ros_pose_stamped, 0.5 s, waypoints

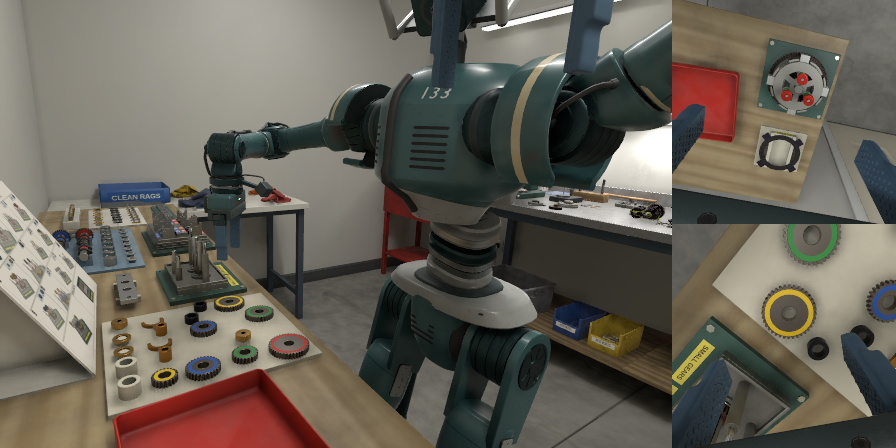R 339 -294 131, 0 -1 -100, 55 84 -1, 81. L 289 300 433, 0 0 -100, 0 100 0, 110. Base. Camera 564 515 379, -50 -83 -23, -86 51 3
right_pose: {position: {x: 0.3386, y: -0.2941, z: 0.1315}, orientation: {x: 0.285, y: 0.958, z: -0.003, w: 0.000}}
right_gripper: {position: 0.0810}
left_pose: {position: {x: 0.2886, y: 0.3001, z: 0.4333}, orientation: {x: 0.000, y: 1.000, z: 0.000, w: 0.000}}
left_gripper: {position: 0.1100}
base: {forward: 0.0000, left: 0.0000, turn_left: 0.000}

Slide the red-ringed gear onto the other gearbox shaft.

right_pose: {position: {x: 0.3083, y: -0.1195, z: 0.0678}, orientation: {x: 0.179, y: 0.984, z: -0.002, w: -0.002}}
left_pose: {position: {x: 0.2888, y: 0.3002, z: 0.4331}, orientation: {x: 0.000, y: 1.000, z: 0.000, w: 0.000}}
base: {forward: 0.0000, left: 0.0001, turn_left: 0.000}
